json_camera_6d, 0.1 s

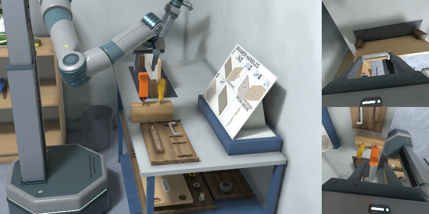R -71 -167 1732, -15 55 82, -97 6 -21, 64. L 3 -419 2283, -45 83 33, 19 45 -87, 105. Base. Camera 902, 3 -89 -45
{"right": {"position": [-0.071, -0.167, 1.732], "rotation": [0.169, 0.831, -0.530, -0.975, 0.061, -0.215], "gripper": 0.064}, "left": {"position": [0.003, -0.419, 2.283], "rotation": [0.873, 0.327, 0.362, 0.192, 0.451, -0.872], "gripper": 0.105}, "base": [0.000, 0.000, 0.000]}

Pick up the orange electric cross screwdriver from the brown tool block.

{"right": {"position": [-0.071, -0.154, 1.753], "rotation": [0.158, 0.830, -0.535, -0.979, 0.059, -0.197], "gripper": 0.064}, "left": {"position": [-0.003, -0.392, 2.300], "rotation": [0.873, 0.326, 0.362, 0.192, 0.452, -0.871], "gripper": 0.095}, "base": [0.000, 0.000, 0.000]}
